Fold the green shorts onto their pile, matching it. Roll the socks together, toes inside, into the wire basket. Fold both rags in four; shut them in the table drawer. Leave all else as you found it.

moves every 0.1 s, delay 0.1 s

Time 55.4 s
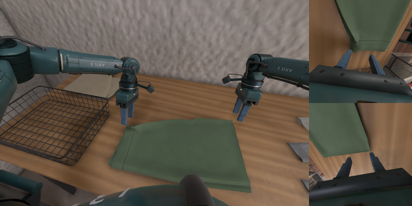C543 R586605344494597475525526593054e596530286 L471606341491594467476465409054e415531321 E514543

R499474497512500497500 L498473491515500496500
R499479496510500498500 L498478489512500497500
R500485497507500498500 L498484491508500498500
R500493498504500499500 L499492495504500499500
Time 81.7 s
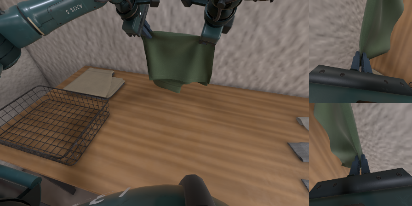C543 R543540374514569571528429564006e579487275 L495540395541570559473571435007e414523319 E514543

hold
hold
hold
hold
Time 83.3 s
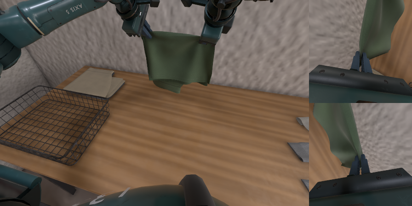C543 R543540374514569571528429564006e579487275 L495540395541570559472571435007e414523319 E514543

hold
B500501500
B500503501
B501507502
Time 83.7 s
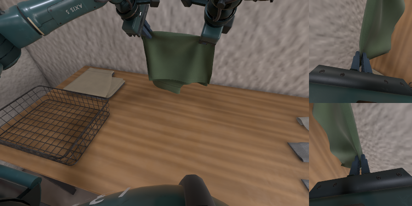C543 R543540374514569571528429564006e579487275 L495540395541570559472571435007e414523319 E514543

B501511503
B502515503
B502518504
B502521505
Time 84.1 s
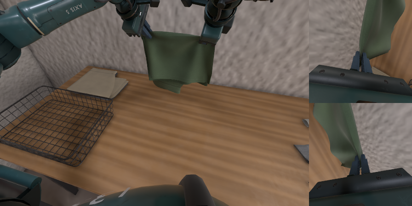C543 R543540374514569571528429564006e580487275 L495540395541570559472571435007e415523319 E514543

B502524506
B503527507
B503530507
B504533508
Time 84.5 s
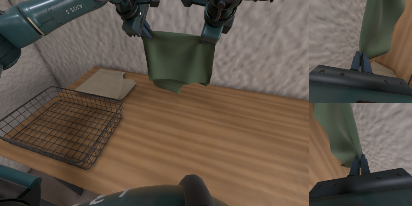C543 R543540374514569571528429564006e580487274 L495540395541570559472571435007e416523319 E514543

B504535508
B504536509
B503537509
B503539510
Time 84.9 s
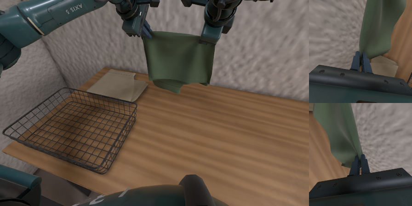C543 R543540374514569571528429564006e581487274 L495540395541570559472571435007e416523318 E514543

B504540510
B504541510
B504540510
B504540510
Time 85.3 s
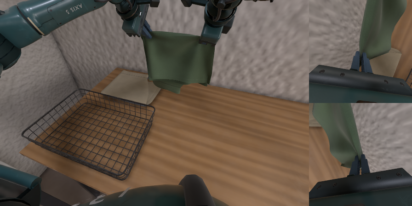C543 R543540374514569571528429564006e581487274 L495540395541570559472571435007e416523318 E514543

B504539509
B504538509
B504537509
B504535509
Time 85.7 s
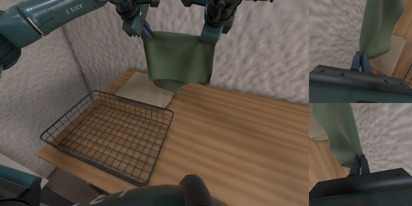C543 R543540374514569571528429564006e581487274 L495540395541570559472571435007e416523318 E514543

B503534508
B503531508
B503529507
B503526506
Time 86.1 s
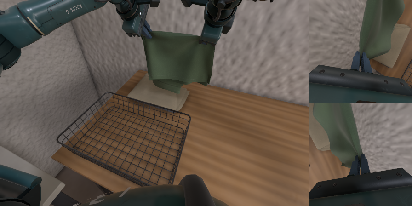C543 R543540374514569571528429564006e581487274 L495540395541569559473571435007e416523319 E514543

B503523505
B502519505
B501516504
B501513503
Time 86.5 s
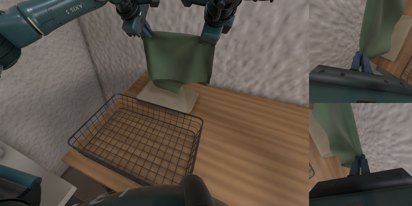C543 R543540374514569571528429564006e580487275 L495540395541570559472571435007e415523319 E514543

B501509502
R501500500 B501505502
hold
hold
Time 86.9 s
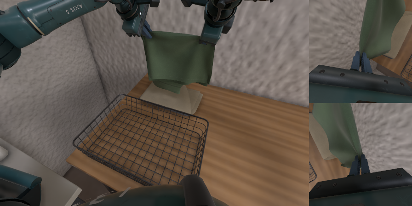C543 R543540374514569571528429564006e579487275 L495540395541570559472571435007e414523319 E514543

hold
hold
hold
hold
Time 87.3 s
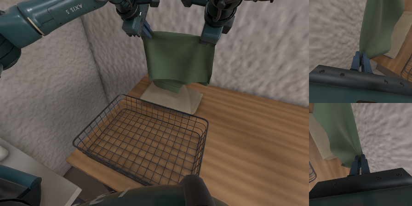C543 R543540374514569571528429564006e579487275 L495540395541570559472571435007e414523319 E514543

hold
hold
hold
hold
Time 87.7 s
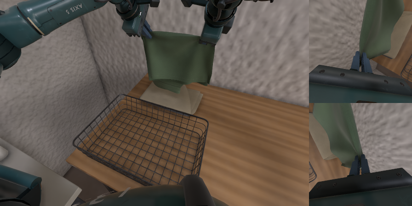C543 R543540374514569571528429564006e579487275 L495540395541570559472571435007e414523319 E514543

hold
hold
hold
R502499505502500499500 L502499505502500499500
R505499511505500498500 L505499512505500498500
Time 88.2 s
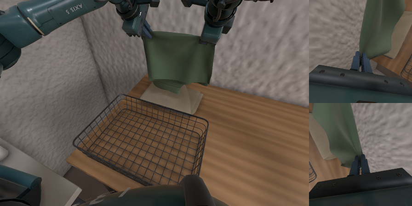C543 R543540374514569571528429564006e579487275 L495540395541570559472571435007e414523319 E514543

R508500518508501496500 L509500520508501497500
R511500523510501495500e498509508 L511500525511501495500
R511500526512500495500e502515511 L512500527512501495500
R512501527512500495500e504518513 L512500527512500495500
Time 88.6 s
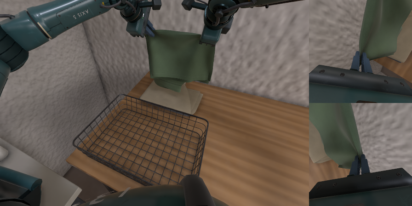C543 R546540381518561577525421557006e578490278 L498540402544561565475579443007e417525320 E514543

R513501527512501495500e503519513 L513500528511500495500
R512501527512501495500e500519513 L512501528511501494500
R512501527512501495500e499521513 L512502528512501494500
R513501527512500495500e500523513 L511502528512500495500
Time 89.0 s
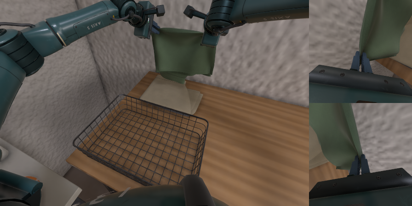C543 R551541393522546586519412543006e579498283 L504541414549547573481588457007e422529323 E514543

R513503527512500495500 L512503528512500495500
R513504527512500495500 L512503528512500495500
R513505528512500495500 L511505529512499495500
R513505527511500495500 L511505528511499495500
